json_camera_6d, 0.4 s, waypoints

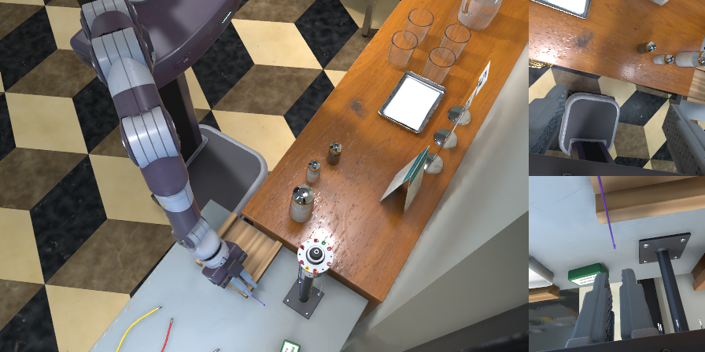R -39 269 1081, 54 68 50, 56 -73 39, 13. L 185 -463 1045, 14 76 64, -49 61 -62, 94. Base. Camera 1170, -2 -45 -89
{"right": {"position": [-0.039, 0.269, 1.081], "rotation": [-0.631, -0.067, 0.773, 0.556, -0.734, 0.391], "gripper": 0.013}, "left": {"position": [0.185, -0.463, 1.045], "rotation": [0.858, 0.231, -0.459, -0.494, 0.613, -0.617], "gripper": 0.094}, "base": [0.000, 0.000, 0.000]}

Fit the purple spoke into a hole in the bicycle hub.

{"right": {"position": [-0.040, 0.270, 1.086], "rotation": [-0.608, -0.100, 0.788, 0.585, -0.728, 0.359], "gripper": 0.013}, "left": {"position": [0.185, -0.463, 1.045], "rotation": [0.858, 0.230, -0.460, -0.495, 0.612, -0.617], "gripper": 0.094}, "base": [0.000, 0.000, 0.001]}
